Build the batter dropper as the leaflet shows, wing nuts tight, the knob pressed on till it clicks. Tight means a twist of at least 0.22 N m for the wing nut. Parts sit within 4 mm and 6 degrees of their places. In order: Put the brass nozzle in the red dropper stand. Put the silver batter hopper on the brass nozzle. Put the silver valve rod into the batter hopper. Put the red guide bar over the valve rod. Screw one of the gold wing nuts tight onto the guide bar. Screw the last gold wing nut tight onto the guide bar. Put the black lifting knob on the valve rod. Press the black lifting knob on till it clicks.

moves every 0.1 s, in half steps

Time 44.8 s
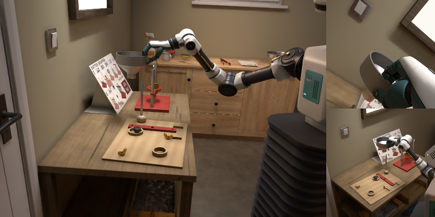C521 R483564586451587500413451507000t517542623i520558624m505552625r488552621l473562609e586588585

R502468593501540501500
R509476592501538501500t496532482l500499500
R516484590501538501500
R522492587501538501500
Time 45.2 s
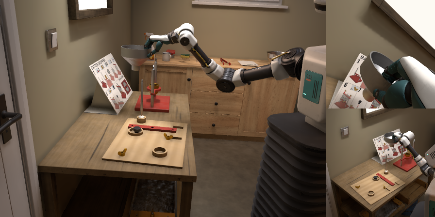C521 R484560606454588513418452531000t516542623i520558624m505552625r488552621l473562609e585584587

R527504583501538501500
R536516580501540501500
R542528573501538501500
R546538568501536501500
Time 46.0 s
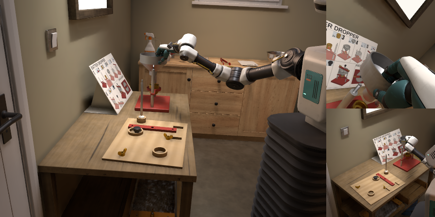C521 R498576635466589531440454566000t516542623i520558624m505552624r488552621l473562609e600585599

R512548505
R507538501503502500500t496532482i500481492l501498500
R504526498
R503514497504500501500
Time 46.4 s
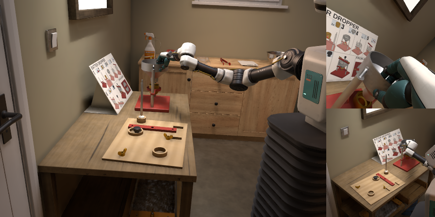C521 R500585636467589532442454567000t517541623i523558625m505552624r488552621l473562609e604587600

R503506497i497482492m500492495
R504498498504500501500
hold
hold
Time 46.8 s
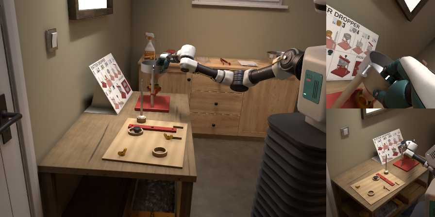C521 R500587636467589533442454567000t516541623i524558625m504552624r488552621l474562609e605588600

hold
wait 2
R505490497
hold
hold
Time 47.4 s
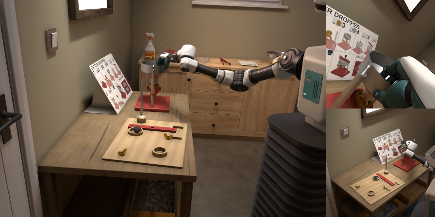C521 R500587636467589533442454567000t516541623i524558625m504552624r488552621l474562609e605588601

hold
R503492497
R503496497
R503500497501500501500
R504502498500500503500
R504502498
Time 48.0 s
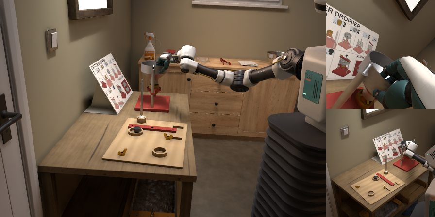C521 R500588636467589532442454567000t516541623i524558625m504552624r488552621l474562609e605588601

R504500498
R503502497
R503502497
R503504497
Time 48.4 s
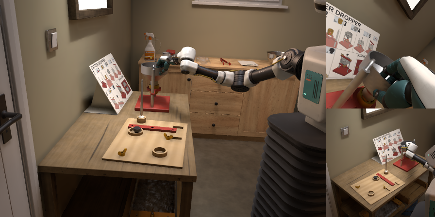C521 R500590636467589532442454567000t516541623i524558625m504552624r488552621l474562609e606589601

R504502498t495532482m501492496l500496499
R504502498
R504504498
R503504497501500501500
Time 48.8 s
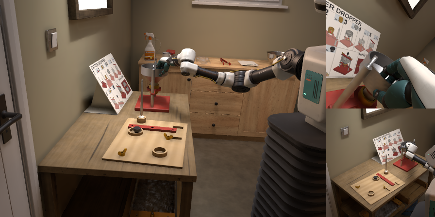C521 R500592636467589532442454567000t516541623i523558625m505552625r488552621l474561609e607589601

R503504497
R503502497
R504502498
R504502498
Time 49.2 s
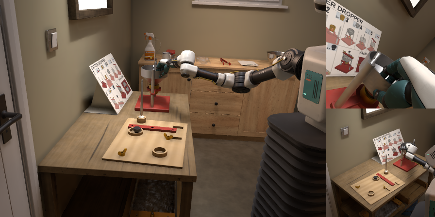C521 R500594636467589531442454567000t516541623i523558625m505552625r488552621l474561609e607590600

R504502498
R503504497
hold
hold
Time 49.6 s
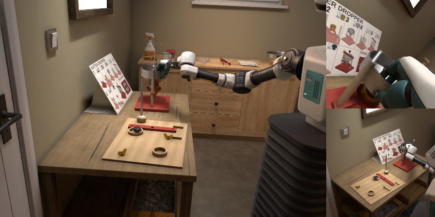C521 R500595635466589532442454567000t516541623i523558625m505552625r488552621l474561609e607591600

R501494501
hold
R503494500i496481491m500493496
hold
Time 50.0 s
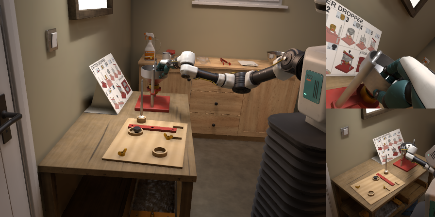C521 R500595635466589532442454567000t516541623i521558624m504552625r488552621l473561609e607590600

hold
Rt498531484i503482493m501492496
R504500501500502500500t499516493i503490497m501496498r500497499l500499500
Rt501500500i499500500m500499500r500499500l500501500
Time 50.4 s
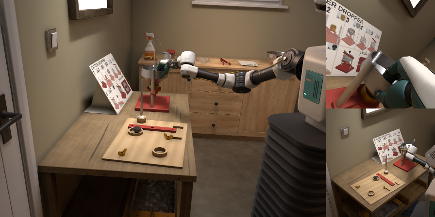C521 R500595635466589531442454567000t514541623i519558624m505552625r488552621l474561609e607590600

R501500501t500498500i498502500m499502500r500502500l499502500
Rt499497500i498504500m499504500r500504500l499504500
R501500499500500500500t500489500i500512500m500514500r500512500l499508500
Rt500481500i501515501m500515500r500515500l498514500
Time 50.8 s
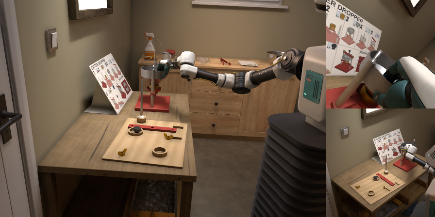C521 R500596636467589532442454567010t514536624i516563624m503558625r487558622l473566609e607591600

Rt501483500i502510500m500514500l500512500
Rt501492500i503503500r500509500l500505500
Ri503499500
R503486497t500501501l500498500
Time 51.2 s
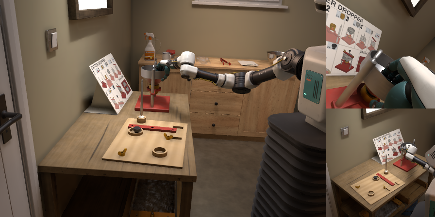C521 R500596636467589532442454567037t515520624i519573625m503571625r487571622l473576609e607591600

R504472496
R505452491499502501500
R509434484495504503500t500498500i500503500m501503500r500502500l500502500
R511426470488508505500t500497500r500503500l500503500
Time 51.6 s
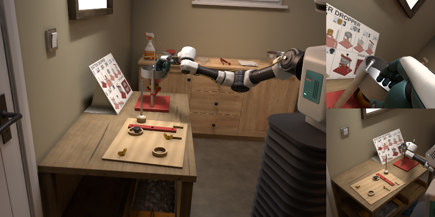C521 R500588634466589531443455569037t515521625i521572625m504572625r487573622l473575609e606588601

R514422454478512510500m500503500
R509440433470516516500
R501462415461520519500
R487496400459520522500
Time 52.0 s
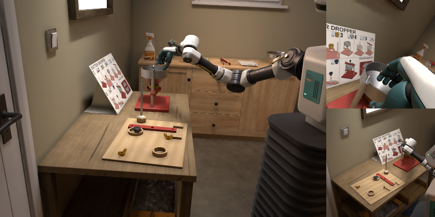C521 R501576621460590516456465583042t515519625i521575625m504575625r487576622l473578609e598589595

R477522394458518526500
R471546394458518529500
R473556395459516531500
R478556405463512529500
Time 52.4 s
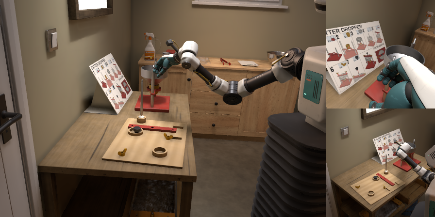C521 R495584599443582496473485595042t515518625i521575625m504575625r487576622l473578609e592600580

R484550419468510527500
R488538438474506523500
R495524458483504517500
R499510477492502509500
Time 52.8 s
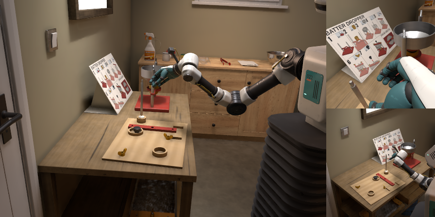C521 R491593585430570486479499598042t515518625i521575625m504575625r487576622l473578609e595609571

R501502490
hold
hold
R490500496
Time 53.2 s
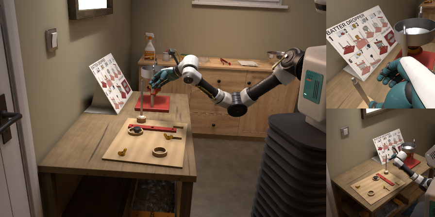C521 R491593584429569485480500598042t515518625i521575625m504575625r487576622l473578609e595610569

R476506494
R464512492
R463512491
R465512491
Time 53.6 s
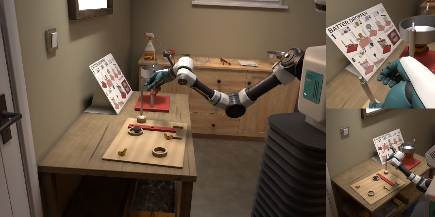C521 R484596583429569485479500598042t515518625i521575625m504575625r487576622l473578609e591609564

R470510492t500506500i500495500m500495500r500494500l500494500
R478504494i500489500m500489500r500489500l500489500
R488502495t500506499r500495500l500495500
Rt500505500i500496500m500495500r500495500l500495500
